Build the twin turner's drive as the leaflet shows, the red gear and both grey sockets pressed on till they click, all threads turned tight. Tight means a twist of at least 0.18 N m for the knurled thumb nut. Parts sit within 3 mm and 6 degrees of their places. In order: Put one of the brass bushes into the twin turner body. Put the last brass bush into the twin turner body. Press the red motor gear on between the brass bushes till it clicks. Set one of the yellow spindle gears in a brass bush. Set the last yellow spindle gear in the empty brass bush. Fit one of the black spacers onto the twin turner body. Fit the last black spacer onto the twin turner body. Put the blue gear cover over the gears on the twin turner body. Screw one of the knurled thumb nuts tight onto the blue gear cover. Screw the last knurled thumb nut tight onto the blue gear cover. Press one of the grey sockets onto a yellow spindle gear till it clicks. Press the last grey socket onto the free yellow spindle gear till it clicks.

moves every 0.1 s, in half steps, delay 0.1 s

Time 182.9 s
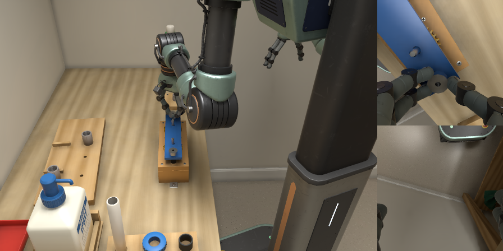C537 R591642545500600500407500463126t500425646i512574647m488574647e617609474 L487661484501600500424500565015t500516645i512484646m488483646e513607409

L501498498500550500500
hold
hold
hold
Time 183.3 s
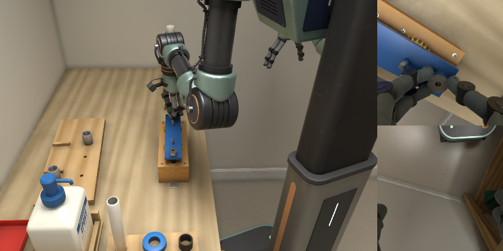C537 R592642545500600500407500463126t500425646i512574647m488574647e617609474 L487661484501600500449500586015t500516645i512484646m488483646e513607409

Lt500495498i500504499m500504499
Lt500501500i500501500m500501500
Lt500502500i500498500m500498500
L501498498t500502500i500497500m500497500
Lt500503500i500496500m500496500
Lt500503500i500496500m500496500
Lt500503500
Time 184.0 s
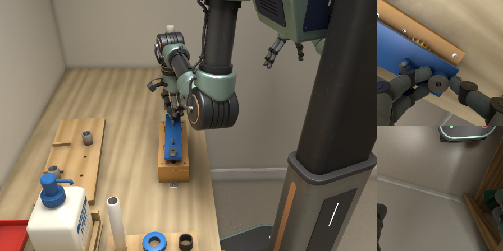C537 R592642545500600500407500463126t500425646i512574647m488574647e617609474 L487660484500600500449500586025t500521646i512480647m488479646e513607409

Lt500502500m500499500
hold
Lt500501500
L501498498502476501500
L501498498502432501500
L501498496500396500500
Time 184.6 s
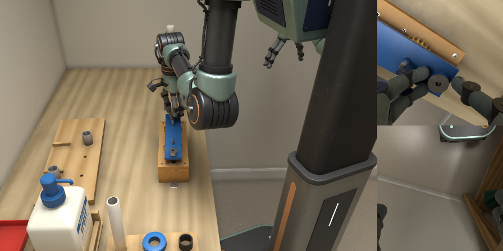C537 R592642545500600500407500463126t500425646i512574647m488574647e617609474 L487660484500600500444500583027t500523646i512479646m488478646e513607409

L501498496500382500500
L501498496500380500500
L503500497500378500500
L503500497500380500500
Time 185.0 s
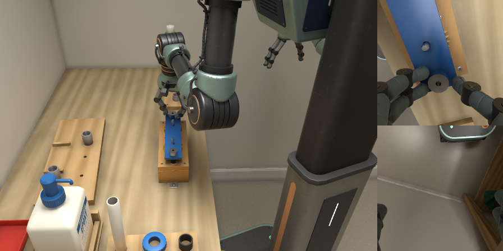C537 R592642545500600500407500463126t500425646i512574647m488574647e617609474 L487660483500600500402500521027t500523646i512479646m488478646e514607408

L503498497500382500500
L503498497500380500500
L503498497501380498500
L503498497501382498500
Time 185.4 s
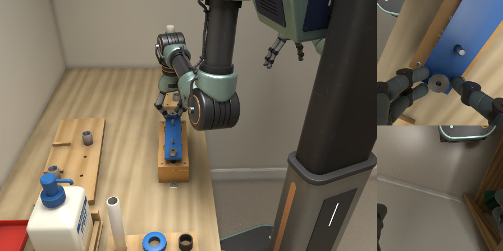C537 R592642545500600500407500463126t500425646i512574647m488574647e617609474 L488660483500600500419500441027t500523646i512479646m488478646e514607408

L501498498500382500500
L501498498500380500500
L501498498500380500500
L503498497500382500500
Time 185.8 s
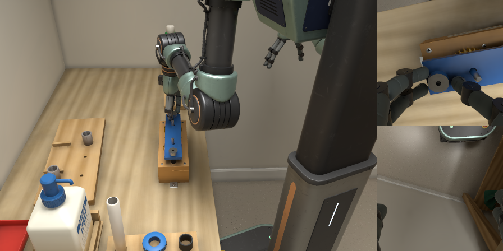C537 R592642545500600500407500463126t500425646i512574647m488574647e617609474 L488660483500600500499500400027t500523646i512479646m488478646e514607408

L503498500500380500500
L503498500500380500500
L503498500500382500500
L503500500500380500500
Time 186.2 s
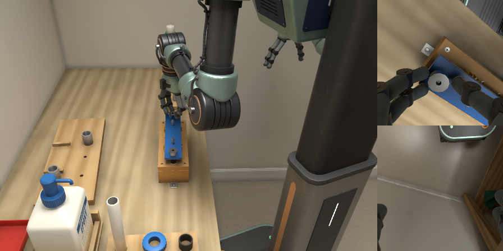C537 R592642545500600500407500463126t500425646i512574647m488574647e617609474 L488660483500600500574500433027t500523646i512479646m488478646e514607408

L502500501500380500500
L502498501500380500500
L500498500500380500500
L501498498500380500500
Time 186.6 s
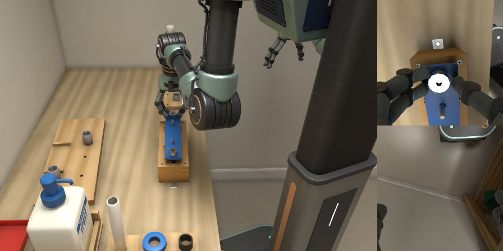C537 R592642545500600500407500463126t500425646i512574647m488574647e617609474 L488660483500600500600500509027t500523646i512479646m488478646e514607409

L500498500500380500500
L500498500500380500500
L500498500500378500500
L500498500500380500500
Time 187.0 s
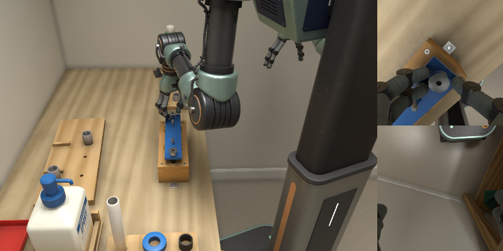C537 R592642545500600500407500463126t500425646i512574647m488574647e617609474 L488660484500600500567500574027t500523646i512479646m488478646e514607409

L498498499500382500500
L500498497500406500500
L500500497500448500500
hold
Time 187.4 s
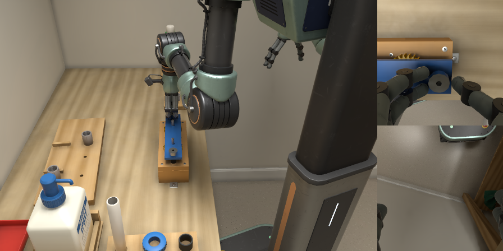C537 R592642545500600500407500463126t500425646i512574647m488574647e617609474 L488660484501600500496500600027t500523646i512479646m488478646e514607409

L501498498
hold
Lt500495500i500505500m500505500
hold
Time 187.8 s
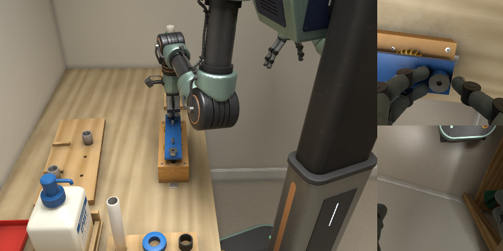C537 R592642545500600500407500463126t500425646i512574647m488574647e617609474 L488660484501600500489500599027t500523646i512479646m488478646e514607409

Lt500495500
Lt500499500i500505500m500505500
Li500505500m500505500
Lt500496498i500501499m500501499
Lt500491497i500503498m500503498
Lt500487495i500506497m500506497
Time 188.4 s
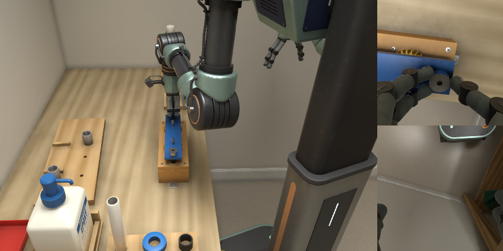C537 R592642545500600500407500463126t500425646i512574647m488574647e617609474 L488660484501600500489500599019t500520646i512484647m488483647e514607409

L501500498499524502500i500507497m500507497
L503498497500570500500m500508498
L503498497500604500500i500508497
L503498497502618501500
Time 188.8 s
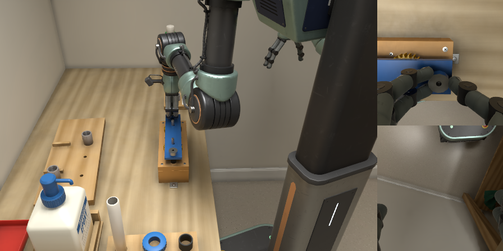C537 R592642545500600500407500463126t500425646i512574647m488574647e617609474 L488660484500600500519500598017t500518645i512484646m488484646e514607409

L503498497502620501500
L503498497500620500500
L503498497500618500500
L503498497500622500500
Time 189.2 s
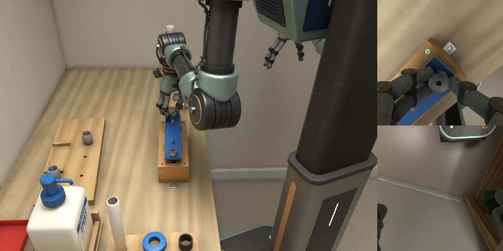C537 R592642545500600500407500463126t500425646i512574647m488574647e617609474 L488660484500600500585500552017t500518645i512484646m488484646e515607409

L501498496500622500500
L501498496500620500500
L501498496500618500500
L501498496500622500500
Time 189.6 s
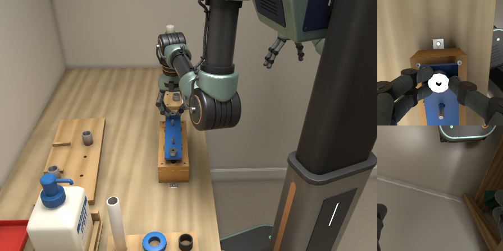C537 R592642545500600500407500463126t500425646i512574647m488574647e617609474 L488661483500600500596500471017t500518645i512484646m488484646e515607408

L500498497500620500500
L500498497500618500500
L500498497500620500500
L500498497500620500500
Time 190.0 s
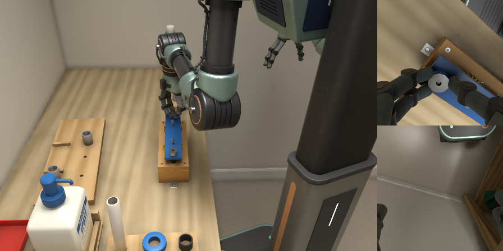C537 R592642545500600500407500463126t500425646i512574647m488574647e617609474 L488661483500600500543500410017t500518645i512484646m488484647e514607408

L500498497500620500500
L498498499500620500500
L498498499500620500500
L498498499500620500500
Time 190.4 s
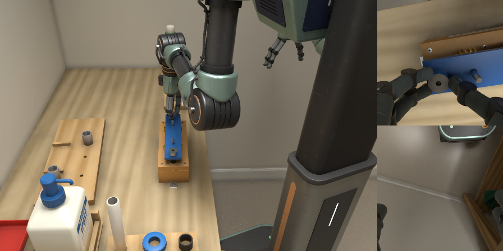C537 R592642545500600500407500463126t500425646i512574647m488574647e617609474 L488661483500600500461500408017t500518645i512484646m488484647e514607408

L500498500500618500500
L500498500500620500500
L500498500500622500500
L500498500500620500500
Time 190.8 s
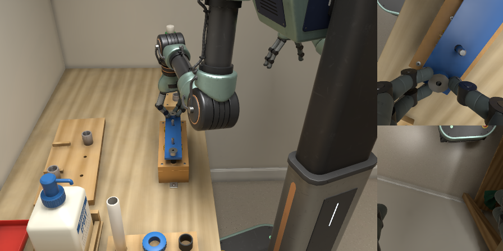C537 R592642545500600500407500463126t500425646i512574647m488574647e617609474 L488661483500600500406500466017t500518645i512484646m488484647e513607408

L501498498500622500500
L501498498500618500500
L503498500500618500500
L503498500502618501500
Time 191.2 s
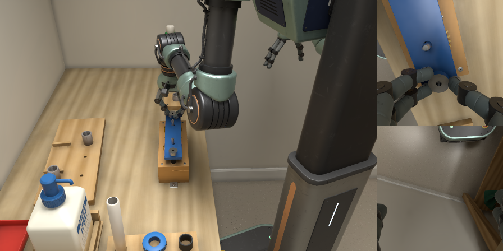C537 R592642545500600500407500463126t500425646i512574647m488574647e617609474 L488661483501600500408500539017t500518645i512484646m488484647e513607408

L501498498502594501500
L501498498500550500500
hold
L501498498500502500500t500490497i500507498m500508497
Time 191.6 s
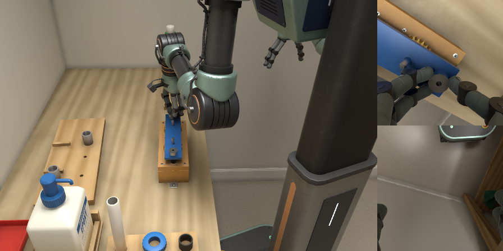C537 R592642545500600500407500463126t500425646i512574647m488574647e617609474 L488661484501600500449500586017t500518645i512484646m488484647e513607409

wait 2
Lt500495498i500504499m500504498
Lt500500499i500500499m500500501
Lt500501500i500498500m500498500
Lt500503500i500497500m500497500
Lt500503500i500497500m500497500
Lm500497500
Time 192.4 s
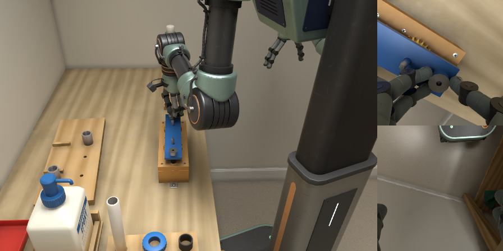C537 R592642545500600500407500463126t500425646i512574647m488574647e617609474 L488661484500600500449500586022t500521646i512482646m488481647e514607409

Li500498500m500497500
Li500498500
L501498498500476500500
L500498497500436500500
L500498497500404500500
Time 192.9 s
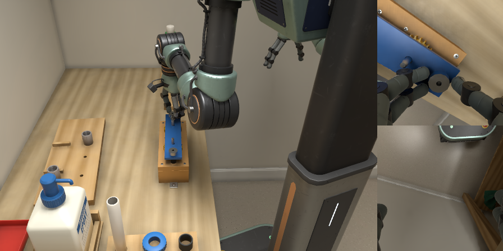C537 R592642545500600500407500463126t500425646i512574647m488574647e617609474 L488661484501600500434500575027t500522645i512479646m488478647e513607409

L500500497500392500500
L500500497500390500500
L500498497500390500500
L503498497500390500500
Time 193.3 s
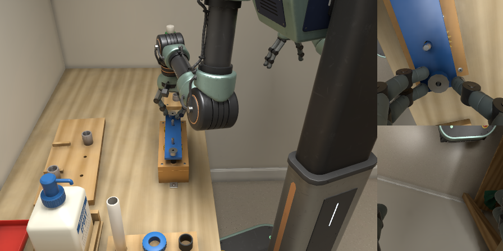C537 R592642545500600500407500463126t500425646i512574647m488574647e617609474 L487661483500600500402500518027t500522645i512479646m488478647e513607408

L503498497500390500500
L503498497500392500500
L500498497500392500500
L503498497500392500500
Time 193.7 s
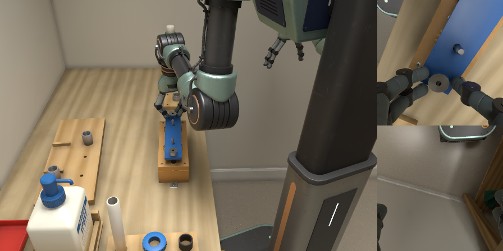C537 R592642545500600500407500463126t500425646i512574647m488574647e617609474 L488661483500600500422500437027t500522645i512479646m488478647e513607408

L503498497500390500500
L503498497500392500500
L501498498500390500500
L503500500500388500500
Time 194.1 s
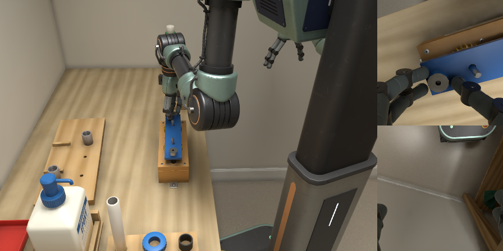C537 R592642545500600500407500463126t500425646i512574647m488574647e617609474 L488661483500600500478500402027t500522645i512479646m488478647e514607408

L503500500500390500500
L503498500500392500500
L503498500500390500500
L503498500500390500500
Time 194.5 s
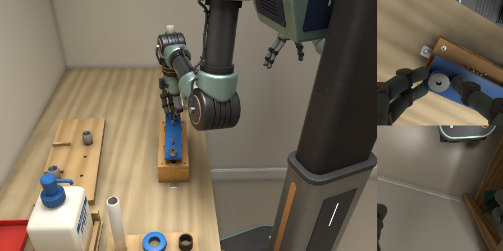C537 R592642545500600500407500463126t500425646i512574647m488574647e617609474 L488661483500600500553500415027t500522645i512479646m488478647e514607408

L503498500500390500500
L503498500500390500500
L501498498502392501500
L501498498502390501500
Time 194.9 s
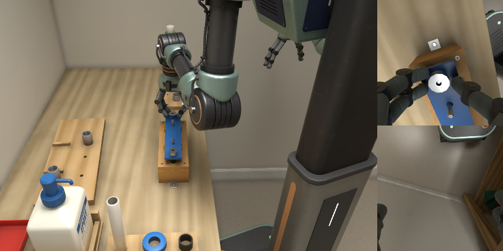C537 R592642545500600500407500463126t500425646i512574647m488574647e617609474 L488661483500600500597500476027t500522645i512479646m488478647e515607409

L500498500500390500500
L500498500500412500500
L500500500500454500500
hold
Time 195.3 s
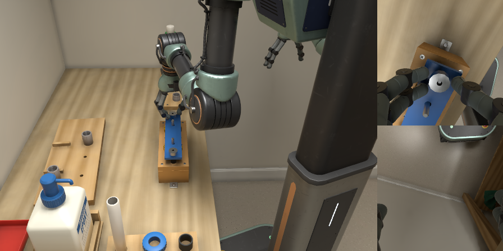C537 R592642545500600500407500463126t500425646i512574647m488574647e617609474 L488661484500600500591500542027t500522645i512479646m488478647e515607409

L501498498500498500500
hold
hold
Lt500495500i500504500m500505500
hold
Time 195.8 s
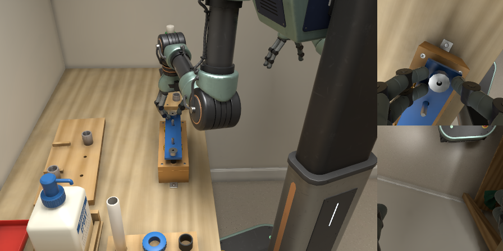C537 R592642545500600500407500463126t500425646i512574647m488574647e617609474 L488661484500600500591500543026t500522645i512479646m488479647e514607409

Lt500495500m500505500
Lt500501500i500504500m500505500
Lt500501500i500504501m500505500
Lt500499499i500499500m500501499
Lt500489496i500504498m500505497
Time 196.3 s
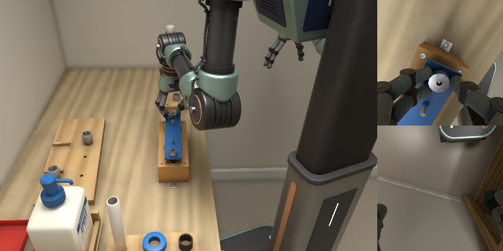C537 R592642545500600500407500463126t500425646i512574647m488574647e617609474 L488661484500600500591500542020t500521646i512483647m488484647e514607409

Lt500481492i500510495m500511495
Lt500476489i500516493m500516493
Lt500478490m500516494
L500498497500522500500
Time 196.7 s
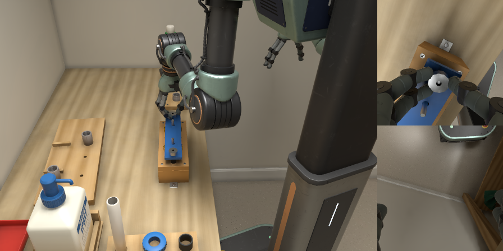C537 R592642545500600500407500463126t500425646i512574647m488574647e617609474 L488661484500600500591500542016t500517645i512484646m488485646e515607409

L500498497500560500500
L500498497500590500500
L500498497500602500500
L500498497501600498500
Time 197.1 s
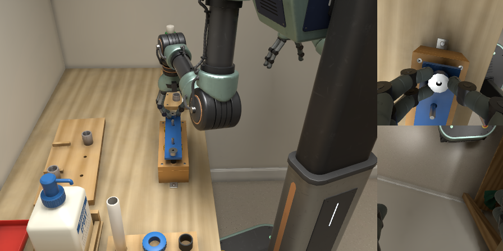C537 R592642545500600500407500463126t500425646i512574647m488574647e617609474 L488661483500600500600500500015t500517645i512484646m488486646e515607409

L500498497501604498500
L500498497502602501500
L500498497502602501500
L500498497500600500500
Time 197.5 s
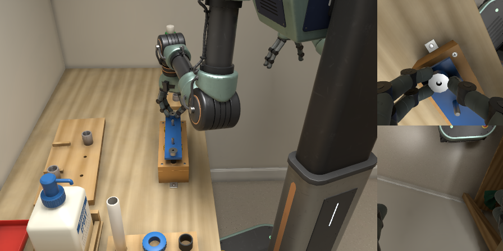C537 R592642545500600500407500463126t500425646i512574647m488574647e617609474 L488661483500600500580500440015t500517645i512484646m488486646e514607408

L500498497500604500500
L500498497500604500500
L500498497500602500500
L500498497500602500500
